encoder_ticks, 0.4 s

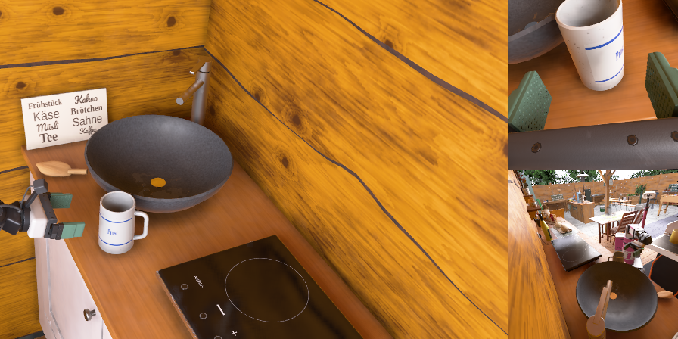R joints -3 103 66 101 -65 -57 -116, 740 -102 126, 66 -72 -22, -74 -67 0, 94. Camera -233 -610 1089, 81 9 -58, 23 -96 17
2009,3220,66,101,1305,1400,732,94

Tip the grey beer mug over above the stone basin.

2007,3222,66,101,1305,1398,732,94
